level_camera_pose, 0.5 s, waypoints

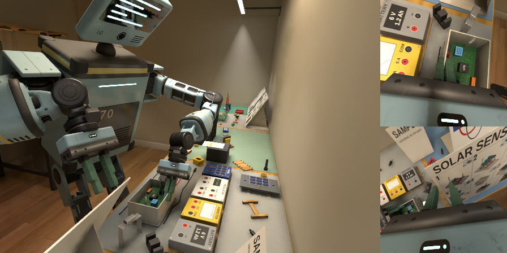R -171 262 411, 44 83 -34, -56 -5 -83, 27. L -57 444 634, -19 76 -62, -96 0 29, 2. Base. Camera 505, 1 29 96, 100 -5 0
R457566353544583466444495417027 L486611409481576438404500529002 B500500500

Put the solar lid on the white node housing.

L486611409482577439404500528013
